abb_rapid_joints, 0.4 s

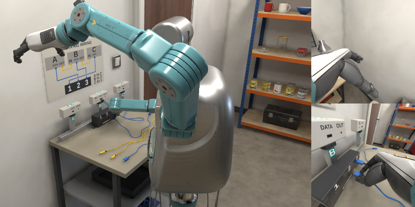R joints 13 37 -4 80 -11 -81 131, 445 -604 52, 49 -27 -83, -47 -88 0, 4, tips 18 34 124, 16 60 125, 7 46 62. L joints 8 133 32 110 116 -47 95, 450 221 649, 41 -65 -64, -85 -52 -1, 96, tips 15 12 123, 21 -106 124, 4 -106 125. Torso joints 388. Base. Camera 56 1023 860, 7 -92 -39, -100 -8 2
T_ROB_R: MoveAbsJ [13.1,37.2,-3.8,79.8,-10.8,-80.7,131.5], vmax, fine, tool0;
T_ROB_R: g_MoveTo 4.1;
T_ROB_R: Set_thumb [17.9,33.7,124.3];
T_ROB_R: Set_index [15.5,60.1,125.1];
T_ROB_R: Set_middle [6.9,45.5,62.5];
T_ROB_L: MoveAbsJ [8.4,132.8,32.4,110.4,115.8,-47.1,95.2], vmax, fine, tool0;
T_ROB_L: g_MoveTo 96.0;
T_ROB_L: Set_thumb [15.1,11.9,123.1];
T_ROB_L: Set_index [21.2,-105.6,124.3];
T_ROB_L: Set_middle [4.1,-106.2,125.3];
Set_torso [388.3];
Set_base [0.0,0.0,0.0];

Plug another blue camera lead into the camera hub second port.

T_ROB_R: MoveAbsJ [14.9,38.0,-4.4,78.1,-9.2,-79.6,128.2], vmax, fine, tool0;
T_ROB_R: g_MoveTo 0.0;
T_ROB_R: Set_thumb [17.9,48.1,119.7];
T_ROB_R: Set_index [17.5,46.2,120.1];
T_ROB_R: Set_middle [6.9,45.6,62.7];
